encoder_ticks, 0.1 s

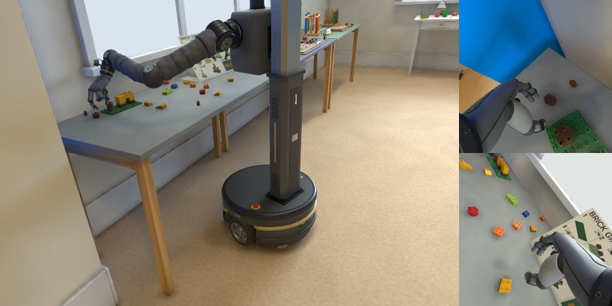R joints 90 56 -88 124 75 -58 27, 469 -123 903, 0 0 -100, 70 71 0, 46, tips 15 16 124, 23 77 126, 6 77 125, -10 40 66, -21 40 59. L joints 33 62 -18 79 26 -106 92, 472 639 822, 0 -1 -100, 21 -98 1, 46, tips 15 -16 124, 24 -78 126, 6 -77 125, -10 -40 66, -21 -39 59. Torso joints 590. Base. Camera -1044 1208 1266, 67 -60 -44, -69 -72 -6
3069,2685,1047,3457,2904,1389,2353,46,15,16,124,23,77,126,6,77,125,-10,40,66,-21,40,59,2421,2748,1842,2951,2339,839,3092,46,15,-16,124,24,-78,126,6,-77,125,-10,-40,66,-21,-39,59,590,0,0,2048

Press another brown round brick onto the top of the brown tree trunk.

3069,2685,1047,3457,2904,1389,2353,46,15,16,124,23,77,126,6,77,125,-10,40,66,-21,40,59,2476,2725,1818,2856,2305,884,3055,46,15,-15,124,24,-78,126,6,-76,125,-10,-40,66,-21,-39,60,590,0,0,2048
